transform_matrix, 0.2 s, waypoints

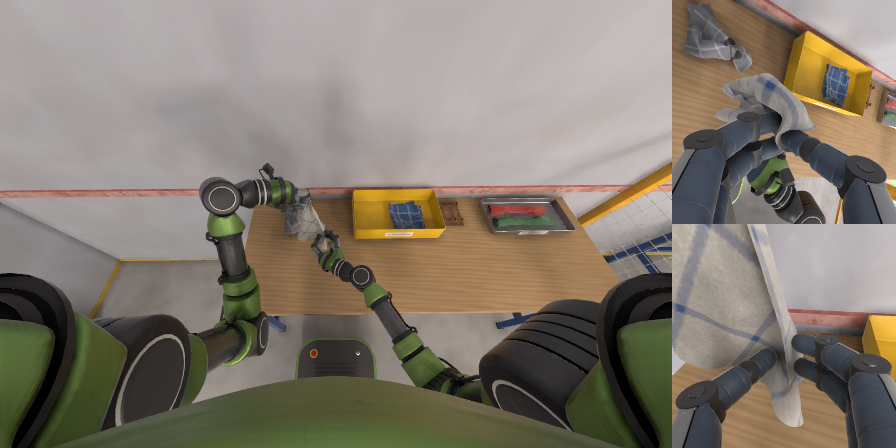R 507 49 237, 92 30 -26, 31 -95 0, 12, tips 0 -15 146, 12 15 147, -12 15 147. L 505 105 452, 42 -34 -84, 16 -89 43, 0, tips 0 5 141, 12 -8 144, -12 -6 144. Base. Head 0 58. Camera 102 0 978, 53 0 -85, 0 -100 0
right matrix: 0.246 0.307 0.919 0.507 0.079 -0.952 0.296 0.049 0.966 -0.001 -0.258 0.237; gripper: 0.012; thumb: 0.000 -0.015 0.146; index: 0.012 0.015 0.147; middle: -0.012 0.015 0.147
left matrix: 0.895 0.157 0.417 0.505 0.313 -0.887 -0.339 0.105 0.317 0.434 -0.843 0.452; gripper: 0.000; thumb: 0.000 0.005 0.141; index: 0.012 -0.008 0.144; middle: -0.012 -0.006 0.144
base: 0.000 0.000 0.000
head: -0.001 1.014

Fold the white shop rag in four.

right matrix: 0.246 0.307 0.919 0.507 0.078 -0.952 0.297 0.051 0.966 -0.001 -0.258 0.238; gripper: 0.004; thumb: 0.000 -0.010 0.146; index: 0.012 0.010 0.147; middle: -0.012 0.010 0.147
left matrix: 0.895 0.156 0.417 0.505 0.313 -0.887 -0.339 0.105 0.317 0.434 -0.843 0.452; thumb: 0.000 -0.014 0.129; index: 0.012 0.010 0.135; middle: -0.012 0.011 0.136
